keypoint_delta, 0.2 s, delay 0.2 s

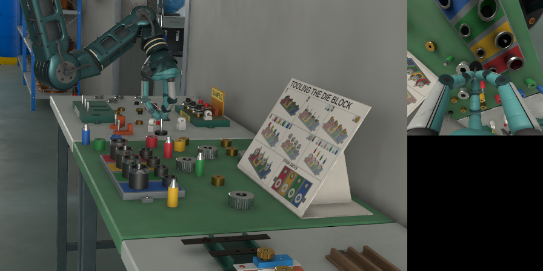R -88 341 1660, 7 100 0, -67 5 74, 2, tips 0 -9 152, 8 5 152, -8 5 152. Base. Camera 1296, 1 23 97, 100 -6 0

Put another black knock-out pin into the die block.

R455502414496501500504500495t500514492i482490488m518489488
